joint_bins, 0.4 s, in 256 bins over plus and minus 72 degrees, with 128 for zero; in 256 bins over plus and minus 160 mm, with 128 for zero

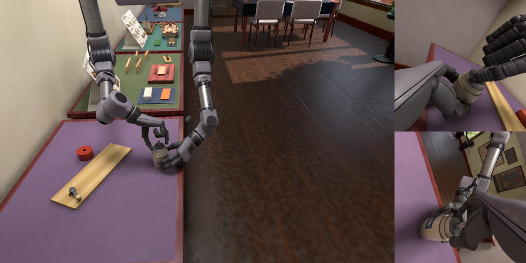R joints -7 -2 80 -132 68 49, 373 -37 107, 42 17 -89, -26 96 6, 31, tips 15 13 124, 23 75 125, 5 44 66, -12 42 59, -28 40 53. L joints 8 -5 44 90 -53 -48, 374 -33 40, -16 -91 -37, -98 18 0, 54, tips 15 -14 124, 24 -83 125, 5 -83 125, -12 -43 56, -28 -40 51. Torso joints 674. Base. Camera 1152 -79 706, -79 20 -58, 24 97 -1

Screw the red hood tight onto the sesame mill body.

126 129 137 127 134 134 106 128 124 128 129 134 128 128 128 132 128 127 131 128 127 130 128 128 128 128 128 128 106 128 128 128 128 128 128 128 128 128 128 128 128 128 128 128 128 128 128 128
